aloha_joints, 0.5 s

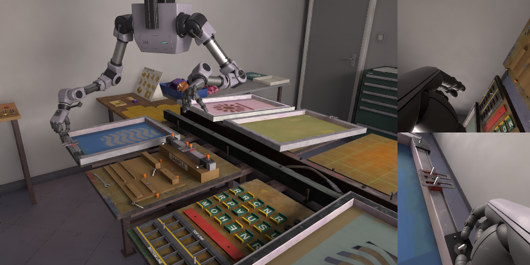R joints -6 25 93 34 -52 -13, 439 -396 34, -2 1 -100, 98 21 -2, 13, tips 16 27 109, 23 66 109, 5 44 74, -11 40 65, -27 38 59. L joints -24 35 132 -11 -51 4, 427 413 282, 42 53 -74, -90 36 -26, 96, tips 15 12 123, 26 -105 124, 5 -106 125, -16 -106 122, -40 -102 103. Torso joints 707. Base. Camera 1549 969 668, -84 -41 -36, -44 90 0
[-0.417, 0.610, 2.307, -0.184, -0.898, 0.065, 1.00, 0.015, 0.012, 0.123, 0.026, -0.105, 0.124, 0.005, -0.106, 0.125, -0.016, -0.106, 0.122, -0.040, -0.102, 0.103, -0.109, 0.434, 1.627, 0.586, -0.902, -0.236, 0.13, 0.016, 0.027, 0.109, 0.023, 0.066, 0.109, 0.005, 0.044, 0.074, -0.011, 0.040, 0.065, -0.027, 0.038, 0.059, 0.707, 0.000, 0.000, 0.000]

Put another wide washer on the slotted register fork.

[-0.417, 0.613, 2.307, -0.184, -0.898, 0.068, 1.00, 0.015, 0.012, 0.123, 0.026, -0.105, 0.124, 0.005, -0.106, 0.125, -0.016, -0.106, 0.122, -0.040, -0.102, 0.103, -0.134, 0.485, 1.743, 0.586, -0.971, -0.154, 0.13, 0.015, 0.027, 0.108, 0.023, 0.066, 0.110, 0.005, 0.044, 0.074, -0.011, 0.040, 0.066, -0.027, 0.038, 0.059, 0.707, 0.000, 0.000, 0.000]
